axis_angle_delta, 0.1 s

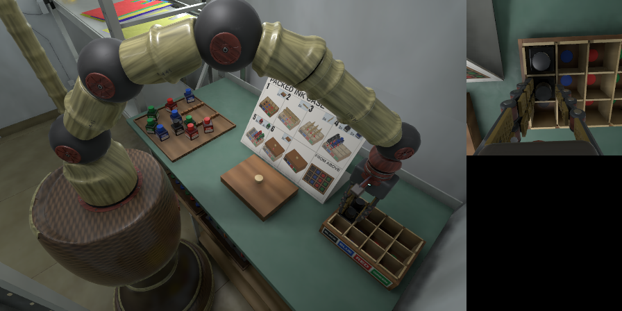R 690 -305 80, 0 0 -100, 34 -94 0, 37. Base. Camera 231 -543 715, 23 66 -72, 94 -35 -2

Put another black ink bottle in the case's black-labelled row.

position: 0.0 0.0 1.2; rotation: -0.07 0.95 0.30 0.1; gripper: 3.8
base: 0.0 0.0 0.0
